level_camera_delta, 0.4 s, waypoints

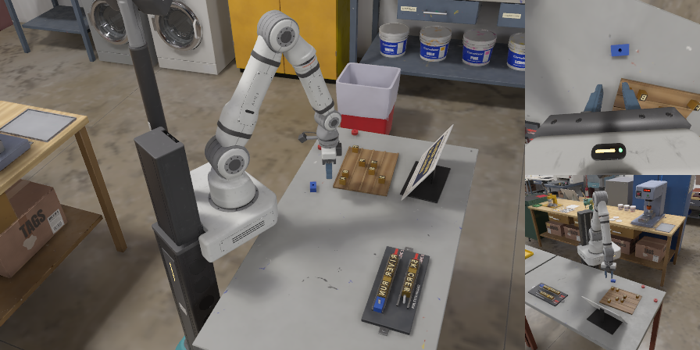R 132 1151 1481, 0 100 0, 6 0 100, 35. Base. Camera 1244, -5 61 79, 100 9 0

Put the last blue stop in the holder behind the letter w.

R499516517501493500500 B500500500
